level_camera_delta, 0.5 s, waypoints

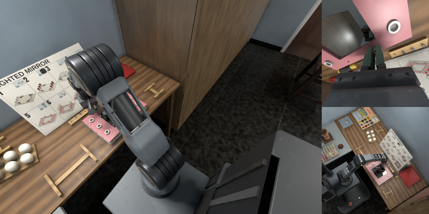R -345 611 457, 0 100 0, -83 -1 -56, 8. Base. Head -55 53. Camera 1454, 0 80 61, 100 0 0

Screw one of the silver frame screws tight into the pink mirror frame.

R499505500500500500493 E500500
